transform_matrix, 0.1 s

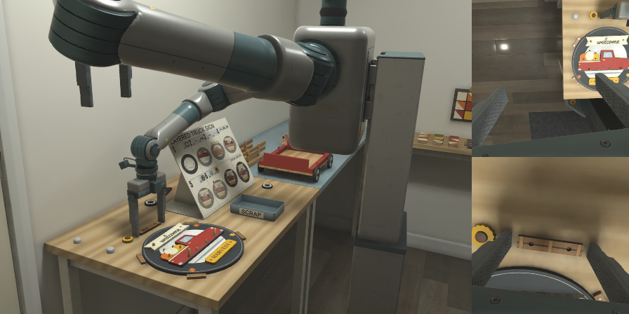R 581 38 14, 0 0 -100, -18 -98 0, 110. L 485 330 479, 0 0 -100, 0 -100 0, 128. Base. Camera -116 1121 636, 33 -90 -29, -93 -36 2
right matrix: 0.984 -0.179 0.001 0.581 -0.179 -0.984 0.000 0.038 0.001 0.000 -1.000 0.014; gripper: 0.110
left matrix: 1.000 0.000 -0.002 0.485 0.000 -1.000 -0.001 0.330 -0.002 0.001 -1.000 0.479; gripper: 0.128
base: 0.000 0.000 0.000

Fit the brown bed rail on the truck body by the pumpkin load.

right matrix: 0.984 -0.179 0.001 0.581 -0.179 -0.984 0.001 0.037 0.001 -0.001 -1.000 0.014; gripper: 0.070
left matrix: 1.000 0.001 -0.002 0.485 0.001 -1.000 -0.001 0.330 -0.002 0.001 -1.000 0.479
